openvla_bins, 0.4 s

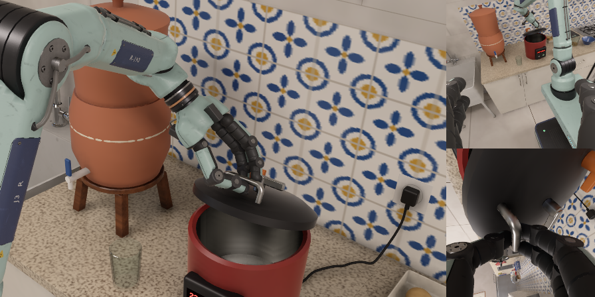R 43 54 1042, 61 76 21, 53 -59 61, 1, tips 0 -21 175, 15 -1 174, -15 6 177. L -788 -10 499, 65 19 74, 60 47 -65, 152, tips 0 92 177, 15 -91 178, -15 -91 178. Camera 901, 6 -87 -48

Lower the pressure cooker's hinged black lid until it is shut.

115 168 130 134 132 125 0 128 129 129 128 128 128 128 127 127 128 128 128 128 128 128 255 128 128 128 128 128 128 128 128 128
